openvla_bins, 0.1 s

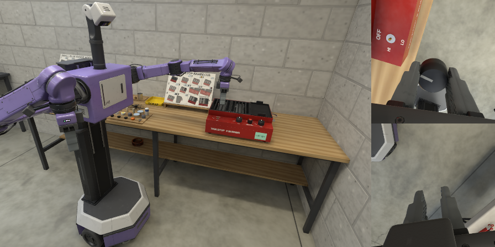R -372 70 669, -4 90 43, 53 39 -75, 24. L 221 -136 1224, -4 90 44, -12 44 -89, 38. Base. Camera 682, 4 -90 -43

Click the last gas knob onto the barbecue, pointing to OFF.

128 128 128 128 128 128 65 128 128 128 128 128 128 81 137 128 137
